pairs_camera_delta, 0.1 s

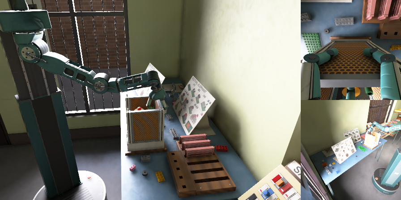R 44 67 1210, 3 90 44, -38 42 -83, 61, tips 0 -46 152, 39 23 153, -21 12 149. Base. Camera 1565, -1 -90 -44

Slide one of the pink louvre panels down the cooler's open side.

position x=+0 y=+0 z=+0 grip=+1 thumb thumb_x=+0 thumb_y=+0 thumb_z=+0 index index_x=+0 index_y=+1 index_z=+0 middle middle_x=-3 middle_y=+1 middle_z=+1 | base forward=+0 left=+0 turn_left=+0.0
